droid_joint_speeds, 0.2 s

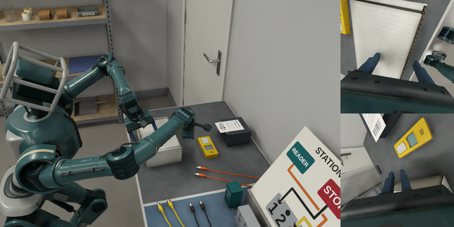R joints 111 26 -107 68 -54 53 55, 634 -54 972, 34 56 -76, -23 -73 -64, 17. L joints 118 13 -99 99 -80 83 -4, 439 -10 938, 29 3 -96, -96 -3 -29, 90. Torso joints 246. Base. Camera 298 -1069 1796, 19 80 -57, 97 -23 0

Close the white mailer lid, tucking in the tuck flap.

[0.18, -0.06, -0.32, 0.21, -0.35, -0.62, 0.97, 0.53, 0.00, 0.00, 0.00, -0.01, 0.00, 0.00, 0.00, 0.18, 0.000, 0.000, 0.000, 0.00]
